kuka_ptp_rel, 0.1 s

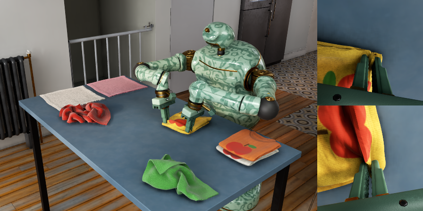R joints 106 18 -78 96 -125 110 125, 542 -3 820, -2 19 -98, 99 12 0, 7. L joints 109 44 -82 114 -118 103 135, 524 135 822, 4 -20 -98, 99 12 1, 8. Torso joints 120. Base. Camera 1545 1132 1553, -59 -70 -40, -77 64 0

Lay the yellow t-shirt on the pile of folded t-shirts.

R: PTP_REL {A1 0.61, A2 0.12, A3 0.34, A4 0.57, A5 0.31, A6 0.63, A7 0.26}
R: GRIP(5.7)
L: PTP_REL {A1 0.66, A2 -0.04, A3 0.40, A4 0.53, A5 0.37, A6 0.72, A7 0.35}
L: GRIP(7.0)
